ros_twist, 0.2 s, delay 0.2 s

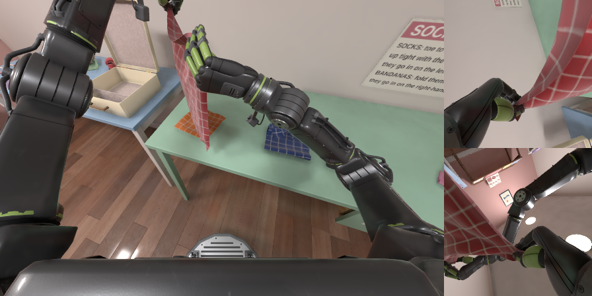R 448 48 609, 77 44 47, -50 87 0, 0, tips 16 48 123, 21 55 127, 4 51 126, -13 47 122, -27 49 110. L 751 167 617, 77 30 -57, -36 93 0, 0, tips 16 -43 125, 23 -54 127, 4 -49 125, -13 -47 122, -27 -49 110. Base. Head 0 52. Camera 100 -1 720, 61 0 -79, 0 -100 0

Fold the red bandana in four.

right_twist: {linear: {x: -0.001, y: 0.002, z: 0.000}, angular: {x: 0.00, y: 0.00, z: 0.00}}
right_gripper: {position: 0.000}
right_thumb: {thumb_x: 0.000, thumb_y: 0.000, thumb_z: 0.000}
right_index: {index_x: 0.000, index_y: 0.000, index_z: 0.000}
right_middle: {middle_x: 0.000, middle_y: 0.000, middle_z: 0.000}
right_ring: {ring_x: 0.000, ring_y: 0.000, ring_z: 0.000}
right_little: {little_x: 0.000, little_y: 0.000, little_z: 0.000}
left_twist: {linear: {x: -0.001, y: 0.002, z: 0.000}, angular: {x: 0.00, y: 0.00, z: 0.00}}
left_gripper: {position: 0.000}
left_thumb: {thumb_x: 0.000, thumb_y: 0.000, thumb_z: 0.000}
left_index: {index_x: 0.000, index_y: 0.000, index_z: 0.000}
left_middle: {middle_x: 0.000, middle_y: 0.000, middle_z: 0.000}
left_ring: {ring_x: 0.000, ring_y: 0.000, ring_z: 0.000}
left_little: {little_x: 0.000, little_y: 0.000, little_z: 0.000}
cmd_vel: {linear: {x: -0.028, y: 0.078}, angular: {z: -0.43}}
head: {pan: 0.00, tilt: 0.00}
